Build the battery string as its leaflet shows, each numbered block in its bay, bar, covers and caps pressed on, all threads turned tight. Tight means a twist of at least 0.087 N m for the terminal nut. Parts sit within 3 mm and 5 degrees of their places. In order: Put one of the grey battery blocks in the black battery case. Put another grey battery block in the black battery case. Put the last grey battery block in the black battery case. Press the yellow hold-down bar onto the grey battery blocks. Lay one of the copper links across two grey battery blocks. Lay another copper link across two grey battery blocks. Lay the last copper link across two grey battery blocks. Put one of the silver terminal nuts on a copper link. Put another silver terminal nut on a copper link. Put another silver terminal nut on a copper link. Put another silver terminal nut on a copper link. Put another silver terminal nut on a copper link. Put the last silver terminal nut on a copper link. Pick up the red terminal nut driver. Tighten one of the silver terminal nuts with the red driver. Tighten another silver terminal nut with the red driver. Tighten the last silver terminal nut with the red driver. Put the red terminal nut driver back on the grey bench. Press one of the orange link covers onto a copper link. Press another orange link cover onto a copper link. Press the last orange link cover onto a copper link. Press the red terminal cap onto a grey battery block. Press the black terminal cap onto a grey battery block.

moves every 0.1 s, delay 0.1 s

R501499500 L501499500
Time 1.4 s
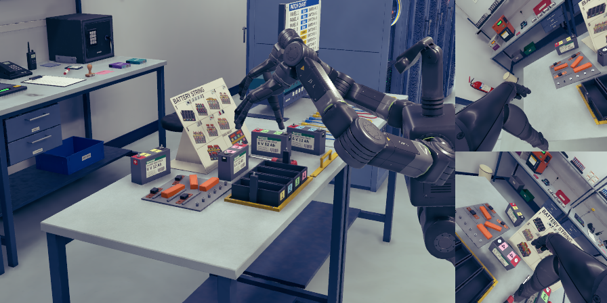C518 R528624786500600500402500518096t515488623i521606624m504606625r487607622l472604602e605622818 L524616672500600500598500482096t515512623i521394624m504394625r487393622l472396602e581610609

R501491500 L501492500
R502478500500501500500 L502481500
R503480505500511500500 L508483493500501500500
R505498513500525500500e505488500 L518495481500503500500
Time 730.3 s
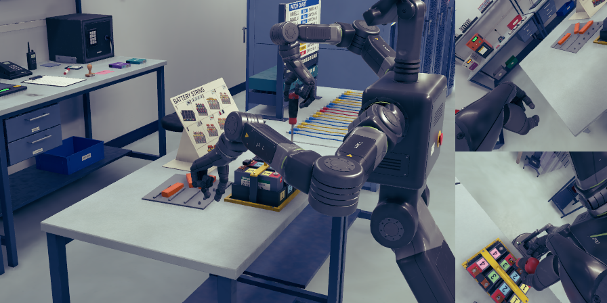C518 R555617744470595506593531481038t515520625i524573625m506573625r490540566l479539559e613570776 L491644609500600500581500441006t516468624i516438626m506457574r490460566l478461559e552606529

R500499501500501500500t500503500i500498500m500497500
R500499500500506500500t500509500i500492500m500492500
R500500499500514500500t500506500i500494500m500494500
R500500499500531500500t500505499i500499500m500498499r500500499l500500499
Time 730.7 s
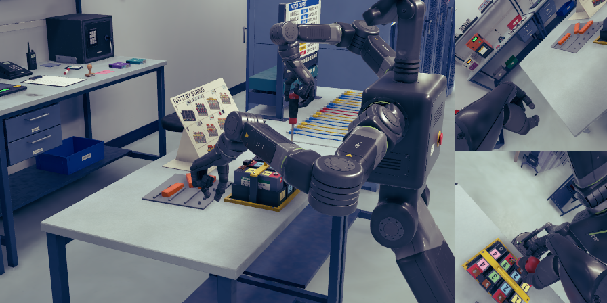C518 R555617744470595508592531476031t515523625i524569625m506570626r490540566l479539559e613570776 L491644609500600500581500441006t516468624i516438626m506457574r490460566l478461559e552606529

R500500498500547500500t501511497i499499499m500497498r500500497l500500497e510497502
R499500498500555501500t501515496i499497499m500495498l501500497
R499500498499558501500i499495499m500493498r500500497e517496503
R498500499499557500500t501513497i499493499m500491498r500500497l501501498
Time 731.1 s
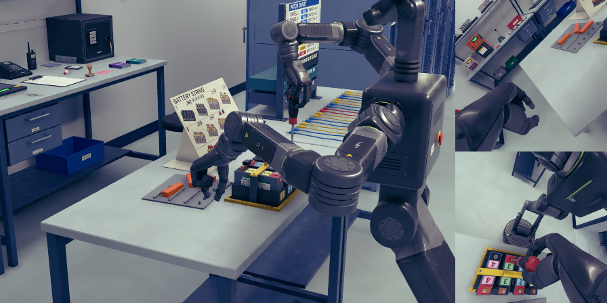C518 R555617744481595525557531424029t515526624i524569625m506571625r490540563l479539557e616570776 L491644609500600500581500441006t516468624i516438626m506457574r490460566l478461559e552606529

R498499499500557500500l501501498e519497503
R497500500500557500500t501511498i500495499m500492498r500500497l500500498
R497500501500557501500t501513497i500495499r500500497l500500498e522494501
R497500501500556501500t501514497l500500498
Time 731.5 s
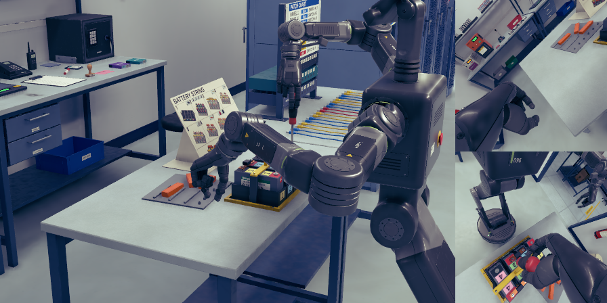C518 R554617743506595530482531407029t515525624i524568625m507570625r490540560l479540554e623569777 L491644609500600500581500441006t516468624i516438626m506457574r490460566l478461559e552606529

R497499502500557501500r500501497l500501498e520491498
R498500503500557500500l500501498
R498500503500558500500e515486495
R498500503500557500500
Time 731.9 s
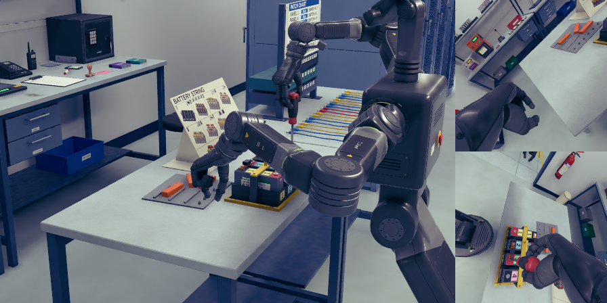C518 R554617744526595516419531450029t515525624i524568625m507570625r490541557l478541552e631565777 L491644609500600500581500441006t516468624i516438626m506457574r490460566l478461559e552606529

R499500504500557500500r500502499l500501499e505495498
R500500504500557500500e500500499
R500500504500558500500e496497498
R501500504500558500500e491491495
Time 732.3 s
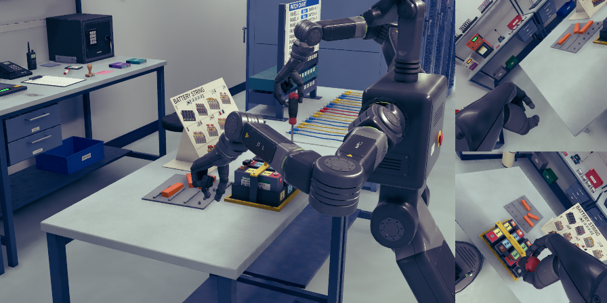C518 R554617744530595492408531526029t515525624i524568625m507570625r490542556l478542551e634562775 L491644609500600500581500441006t516468624i516438626m506457574r490460566l478461559e552606529

R501500504500557500500e489486492
R502500504500558500500e485489492
R503500503499558499500
R503500502499558499500
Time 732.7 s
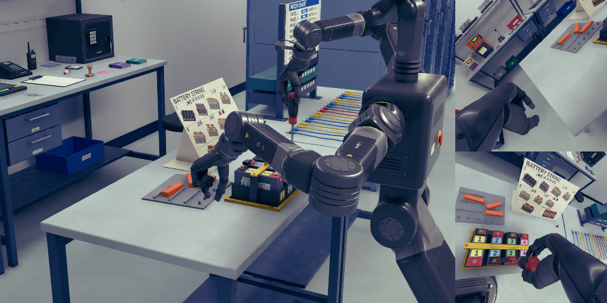C518 R554617745513595473457530585029t515525624i524568625m507570625r490543556l478542551e630558773 L491644609500600500581500441006t516468624i516438626m506457574r490460566l478461559e552606529

R503500502500557500500
R504500501500557500500e483484486
R504500500499558500500e484484485
R504500500499558500500e485487486
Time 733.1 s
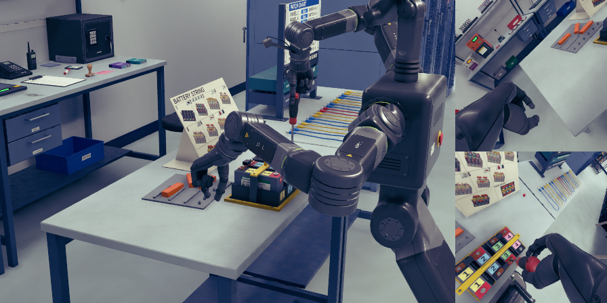C518 R554617745489595471534531589029t515525624i524568625m507570625r490543556l478542551e623552768 L491644609500600500581500441006t516468624i516438626m506457574r490460566l478461559e552606529

R503500500500554500500e488491489
R502500500500534500500
hold
R501500501499502500500
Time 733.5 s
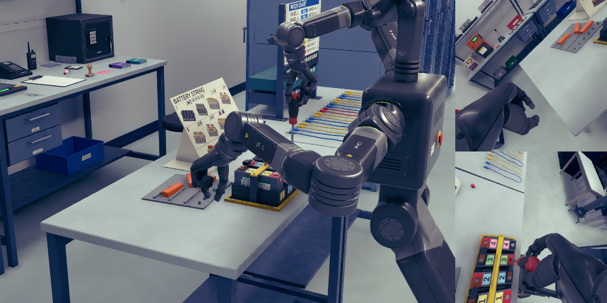C518 R555617745474595484579531553029t515525624i524568625m507570625r490543556l478542551e618548763 L491644609500600500581500441006t516468624i516438626m506457574r490460566l478461559e552606529

hold
R500500501499499500500t502511498i499496499m499494498
R500500502500494500500t501504499i500499499m500498499
R499500502500486500500t500499500i500501500m500501500
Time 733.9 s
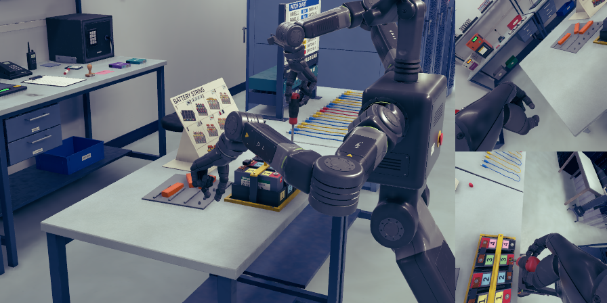C518 R555617745475595483579531554029t516525625i524568625m506570625r490543556l478542551e618548764 L491644609500600500581500441006t516468624i516438626m506457574r490460566l478461559e552606529

R499500502500469500500t499499500i500501500
R498500502500453501500t499498500i500502500m500502500e511508510
R497500502500445501500t499498500i500503500m500503500
R497499502500443500500t500497500i500503500m500503500
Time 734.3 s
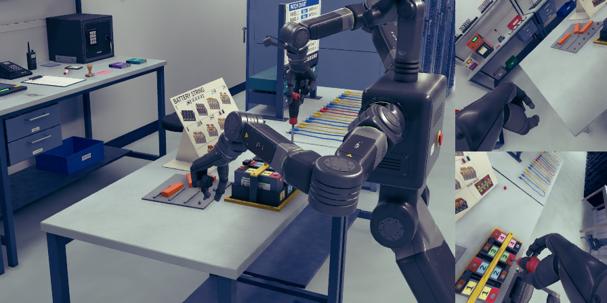C518 R554617745486595472542531585033t515523625i524570625m507572625r490543556l478542551e621551766 L491644609500600500581500441006t516468624i516438626m506457574r490460566l478461559e552606529

R497500501500443500500e516515513
R497499500500443500500i500501500r500499502l500499501
R497499498500443500500t500499500m500499500r500497503
R498500498500443500500r500498506l501498505e515519513
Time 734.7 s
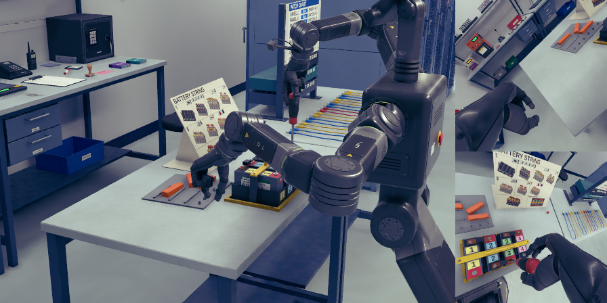C518 R554617745512595471465531588038t515521625i524573625m507574625r490542557l478541551e627557772 L491644609500600500581500441006t516468624i516438626m506457574r490460566l478461559e552606529

R499500498500444501500r500499504l501499504
R499500497500443501500r500500503l500500504
R500500497500443500500r500500502l500499504e507517509
R501500497500442500500r500500502l500499504
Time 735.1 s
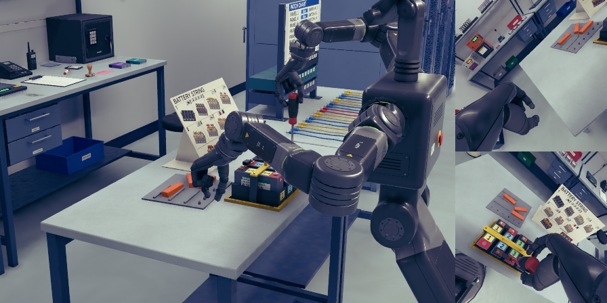C518 R554617744529595489412531535038t515520625i524573625m507573625r490540562l478540556e632565777 L491644609500600500581500441006t516468624i516438626m506457574r490460566l478461559e552606529

R501499498500443501500r500500502l501499503
R502500498500443501500r500500502e495512504
R503500498500443500500r500500502
R503499498500443500500
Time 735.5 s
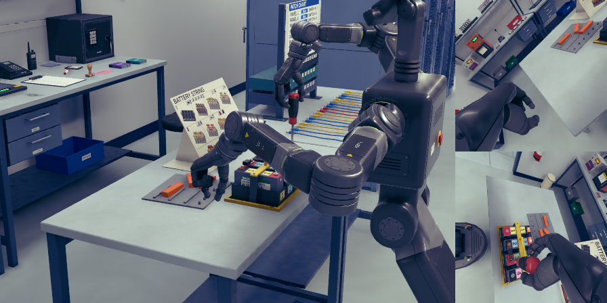C518 R554617744528595514415531458038t515520625i524573625m507573625r490540565l479539559e632571779 L491644609500600500581500441006t516468624i516438626m506457574r490460566l478461559e552606529

R503499499500444500500e484507501
R503500500500444500500
R504500500500443500500e481503498
R504500501500442500500e481503497
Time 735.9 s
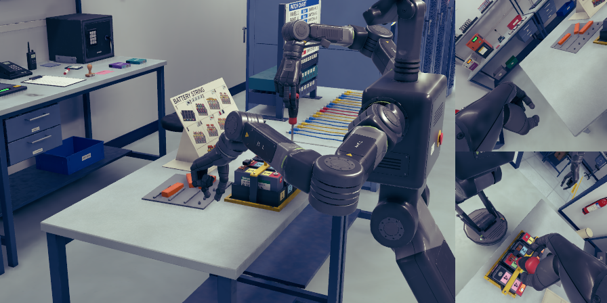C518 R555617744509595530474531409038t515520625i524573625m507573625r490540565l479539559e625574780 L491644609500600500581500441006t516468624i516438626m506457574r490460566l478461559e552606529

R504499501500443500500e480502496
R504500502500442500500e480502496
R503499503500443500500e482501496
R502500504500443500500
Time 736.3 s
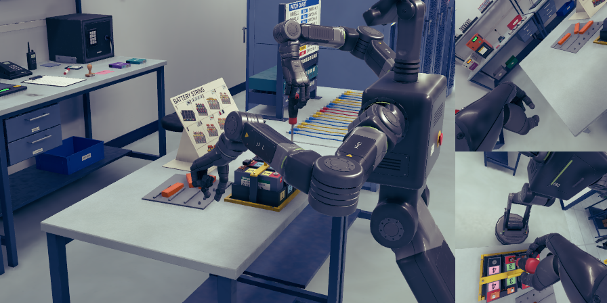C518 R555617744483595526550531419038t515520625i524573625m507573625r490540565l479539559e617575779 L491644609500600500581500441006t516468624i516438626m506457574r490460566l478461559e552606529

R502500504501444500500e489492494
R501500504501447500500e495482492
R501498503500466500500e499485494
R501499501500487500500
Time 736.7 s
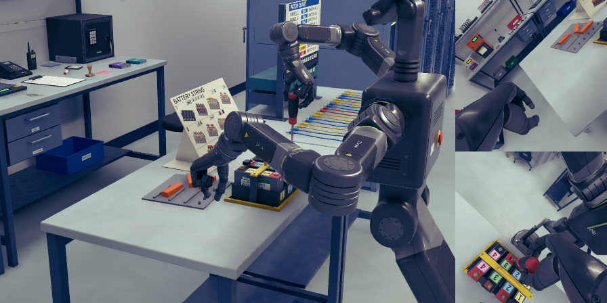C518 R555617744470595508592531477038t515520625i524573625m507573625r490540565l479539559e613572776 L491644609500600500581500441006t516468624i516438626m506457574r490460566l478461559e552606529

hold
hold
R500500501500506500500t500504500i500498500m500497500
R500500500500514500500t500509500i500492500m500491500
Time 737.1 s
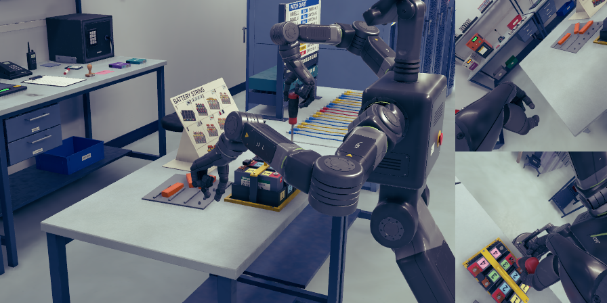C518 R555617744469595506593531481038t515520625i524573625m507573625r490540565l479539559e613571776 L491644609500600500581500441006t516468624i516438626m506457574r490460566l478461559e552606529

R500500499500532500500t500507500i500494500m500494500
R500499498499548500500t500510498i499496500m500496499r500500499l500500499e510497502
R500499497499557500500t502522493i498492498m499492496r500500498l500500498
R499499498500559500500t504534486i498486495m499485493r500500497l501500497e517496503
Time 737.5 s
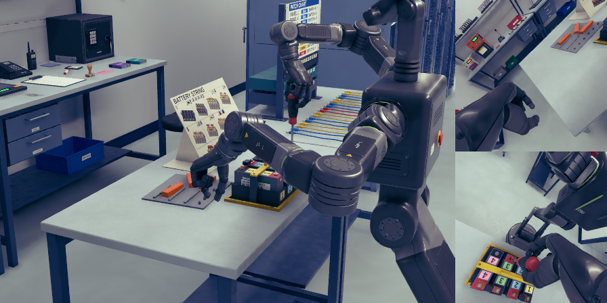C518 R555617744477595521571531437028t515526625i524568626m507569626r491540565l479539559e614571776 L491644609500600500581500441006t516468624i516438626m506457574r490460566l478461559e552606529

R498500499500559500500i498484495m499483493r500500497
R497499499500559501500t504532487i498482494m499481492r500500497l501501497e521496503
R497499500500558501500i497483495r500500497
R497499501500558501500l500500498e522494501
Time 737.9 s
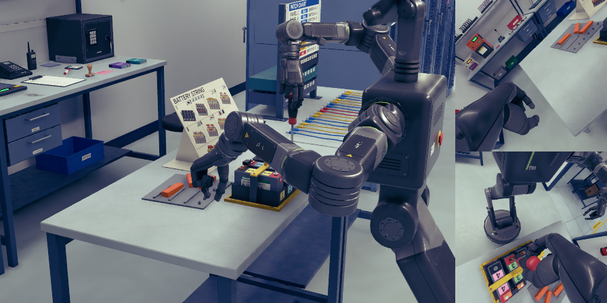C518 R555617743501595531499531405025t515528624i524567625m506569625r491540561l479540556e621570777 L491644609500600500581500441006t516468624i516438626m506457574r490460566l478461559e552606529

R497499502500559501500r499500497l500500498
R497499503501559500500e520490498
R498499503501559500500t505532487r500501498l500501498
R498499503500559500500e514485494
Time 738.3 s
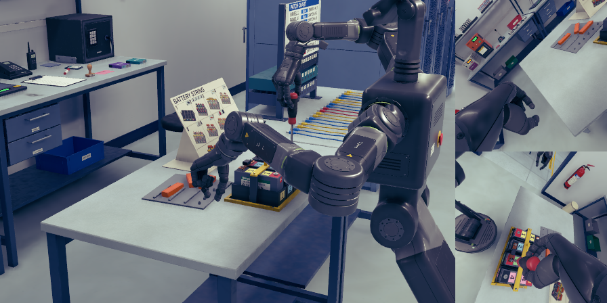C518 R554617744524595520428531438025t514528624i523567625m505569625r490540558l479540553e630567778 L491644609500600500581500441006t516468624i516438626m506457574r490460566l478461559e552606529

R499500504500559500500
R500500504500558500500r499501499l500501499
R500500504501557499500e498492496
R501499504500557499500e492495497
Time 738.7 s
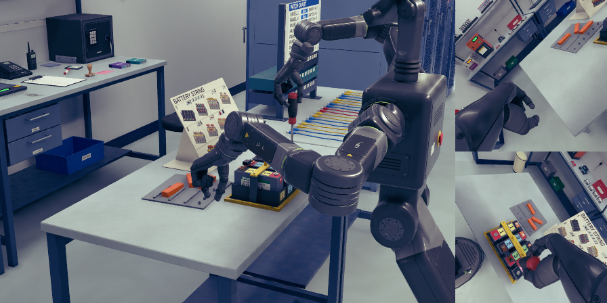C518 R554617744530595495406530514025t514528624i523567625m505569625r490541557l479541552e635561775 L491644609500600500581500441006t516468624i516438626m506457574r490460566l478461559e552606529

R501500504500558499500r500501499l500501499e488496497
R502500504500558499500
R503499503500558499500
R503499502500557499500e482488491
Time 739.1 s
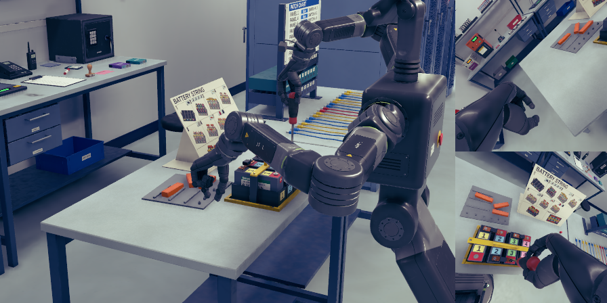C518 R554617745517595474447531579025t514528624i523567625m505569625r490542556l478542551e631559774 L491644609500600500581500441006t516468624i516438626m506457574r490460566l478461559e552606529

R502499501500538500500
R501499501499516500500
R501499501499503499500
hold
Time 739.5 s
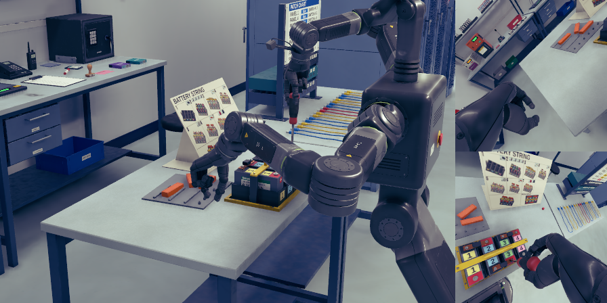C518 R554617745504595470486530594024t512528624i523566625m505569625r490542556l478542551e626556771 L491644609500600500581500441006t516468624i516438626m506457574r490460566l478461559e552606529

hold
hold
Rt509532486r500501500
hold
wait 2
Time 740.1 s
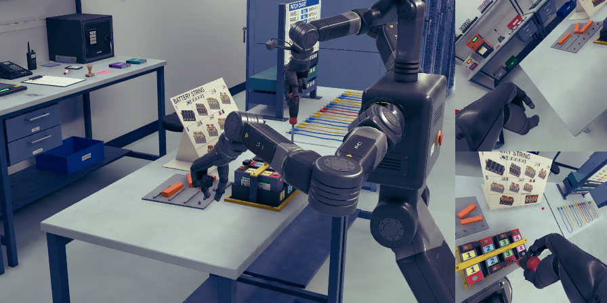C518 R554617745504595470486530594024t512528624i523566625m506569625r490543556l478542551e626556771 L491644609500600500581500441006t516468624i516438626m506457574r490460566l478461559e552606529

R501499500499498500500t507528490i498486496m500483494
R500499500499495500500t503512497i499494498m500493498
R500499500499491500500t499500500i500501500m500501500
R500500500499484500500t499499500
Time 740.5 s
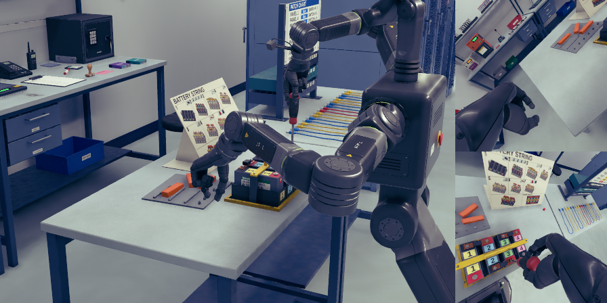C518 R554617745505595470482530594025t513528624i523567625m506569625r490543556l478542551e626556771 L491644609500600500581500441006t516468624i516438626m506457574r490460566l478461559e552606529

R499500500500468499500t499499500i500501500m500502500
R498500499500452500500t500499500i500502500m500502500
R498499498500444500500t500496499i500504500m500505500
R499499498500442500500t501493500i500504500m500506500r500500503l500500503e511518510
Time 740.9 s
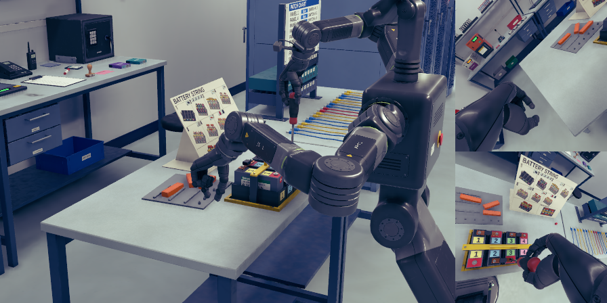C518 R554617744518595475444531577030t513525624i523569625m506571625r490543556l478542551e629561775 L491644609500600500581500441006t516468624i516438626m506457574r490460566l478461559e552606529

R500500497500442500500m501504500r500499504l501498505
R501500497500442501500t502498500m501500500r500498507l501497506
R501500497500442500500m500497500l500499503e501515507
R501499498500443500500t501501500m500497500r500500503l500500502
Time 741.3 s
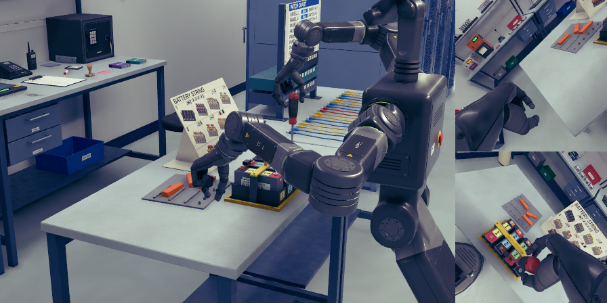C518 R554617744531595497405531509041t514519624i523573625m506576625r490542561l479540555e632569779 L491644609500600500581500441006t516468624i516438626m506457574r490460566l478461559e552606529

R502499498500442500500r500500502l500499502
R503500499500446500500r500500502l501499503e490508502
R502500499500465501500
Rr500499501
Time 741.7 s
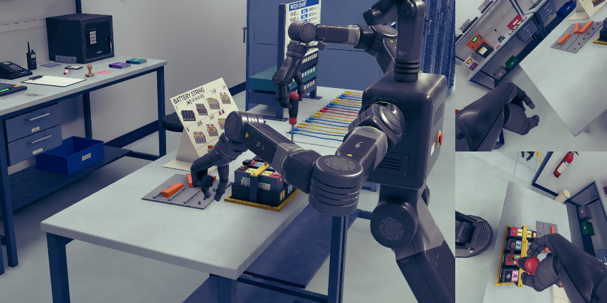C518 R554617744523595521429531437038t515520624i523573625m506573625r490541565l479539559e629573780 L491644609500600500581500441006t516468624i516438626m506457574r490460566l478461559e552606529

R501499500499498500500r500499501
hold
R500500501
R500500501500501500500t500502500i500497500m500497500
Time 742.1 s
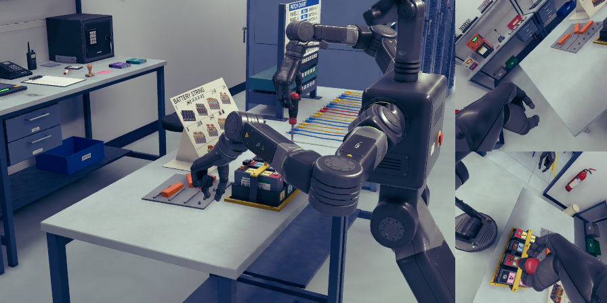C518 R554617743520595523437530429038t515520624i523573625m506573625r490540566l479539560e628574780 L491644609500600500581500441006t516468624i516438626m506457574r490460566l478461559e552606529

R500500501500506500500t500508500i500492500m500491500
R500499501500513500500t500511500i500489500m500489500
R499499502500528500500t500504499i500498499m500498499
R499500503500542500500t501517495i499496498m500493496r500501498l500500498e509491497
